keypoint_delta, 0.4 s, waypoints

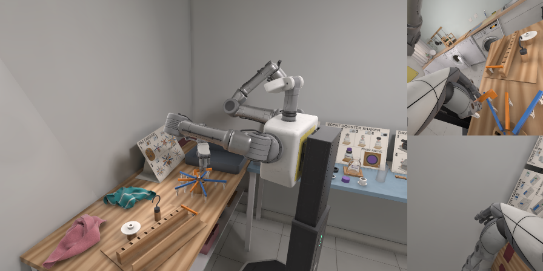R 420 240 1799, -57 -8 82, 73 42 55, 104, tips 9 -10 133, 25 112 135, 7 113 135, -11 113 131. L -7 709 1298, 1 100 -8, -21 9 97, 4, tips 17 -40 134, 26 -60 135, 7 -60 135, -11 -47 60. Base. Camera 893, 0 36 93, 100 0 0

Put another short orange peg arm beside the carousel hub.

R501500500500500501500500501t500500500i500500500 L540529595502499500511500513t501489497i499505498m500505498r500501500 B500500500
